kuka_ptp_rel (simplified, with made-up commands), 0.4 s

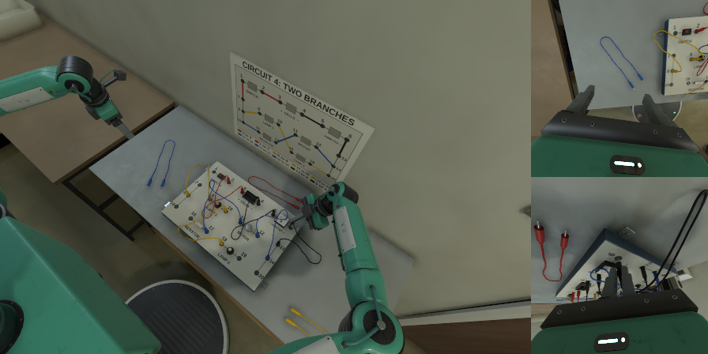R joints 83 35 -99 69 -56 86 70, 623 -193 67, -44 39 -81, -67 -75 0, 9. L joints 77 83 -62 122 -88 94 -156, 466 424 255, 17 -5 -98, -25 -97 0, 90. Torso joints 598. Base. Camera 262 -276 898, 45 28 -84, 61 -79 6

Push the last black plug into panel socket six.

R: PTP_REL {A1 -1.27, A2 -0.59, A3 0.14, A4 -1.69, A5 0.62, A6 0.27, A7 -1.43}
R: GRIP(0.5)
L: PTP_REL {A1 0.00, A2 -0.04, A3 0.00, A4 -0.08, A5 -0.01, A6 0.03, A7 -0.04}
